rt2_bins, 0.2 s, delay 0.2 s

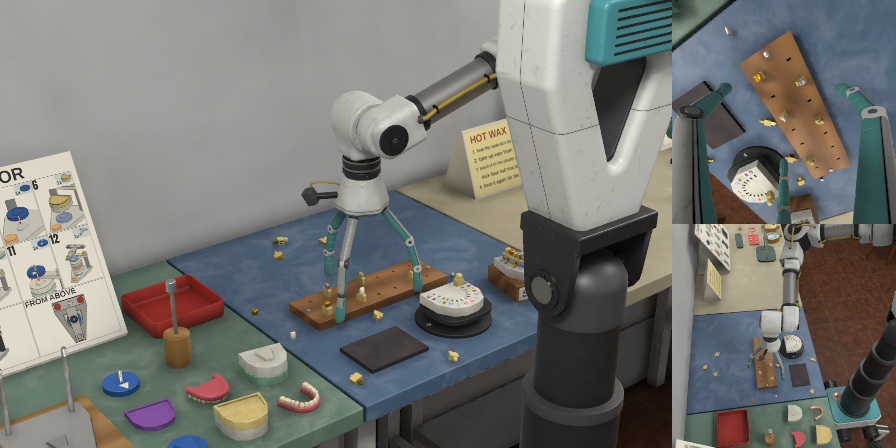R 499 -49 36, 0 -1 -100, 53 -85 1, 170, tips 0 -93 200, 79 45 201, -78 45 201. Base. Camera -753 878 869, 74 -52 -42, -58 -82 -1

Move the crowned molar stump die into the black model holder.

0 128 129 134 128 128 134 14 128 136 128 122 124 128 134 125 128 128 128 128
